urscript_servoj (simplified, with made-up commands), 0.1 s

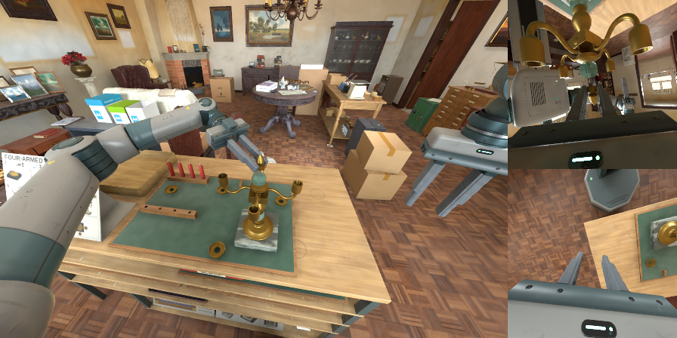R joints 140 69 -116 126 116 -98 84, 417 -378 1148, 0 0 -100, 49 87 0, 46. L joints 89 30 -81 82 -23 85 100, 526 5 1171, -65 -68 -34, 72 -69 1, 25. Torso joints 705. Base. Camera 143 2 1445, 80 3 -60, 4 -100 0
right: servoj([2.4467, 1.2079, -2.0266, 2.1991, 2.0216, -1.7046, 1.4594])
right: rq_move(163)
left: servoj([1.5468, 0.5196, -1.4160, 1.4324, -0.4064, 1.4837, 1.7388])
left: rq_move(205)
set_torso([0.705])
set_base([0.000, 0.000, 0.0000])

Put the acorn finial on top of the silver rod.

left: servoj([1.5462, 0.5212, -1.4157, 1.4342, -0.4082, 1.4830, 1.7377])
left: rq_move(255)
set_base([0.000, 0.000, 0.0002])
